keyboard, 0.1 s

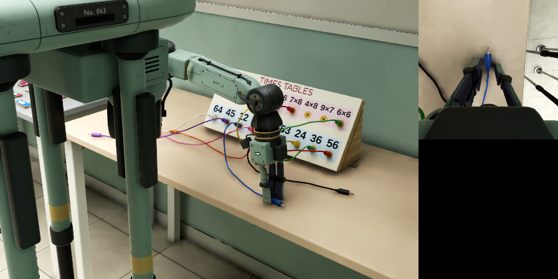R 178 611 1057, 13 98 -14, -71 0 -70, 26. Base. Camera 636, 1 40 92, 100 -3 0

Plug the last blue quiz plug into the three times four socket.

-
